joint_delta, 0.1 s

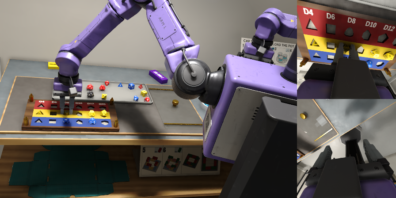R joints 120 19 86 108 86 105 -126, 357 19 1114, 0 0 -100, 0 -100 0, 94. L joints 141 32 -64 107 53 -42 -72, 201 638 891, 1 0 -100, 35 -94 0, 20. Torso joints 770. Base. Camera -661 319 1519, 86 3 -50, 15 -97 19

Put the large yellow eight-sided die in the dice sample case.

L497501500497499492506515 B500500500
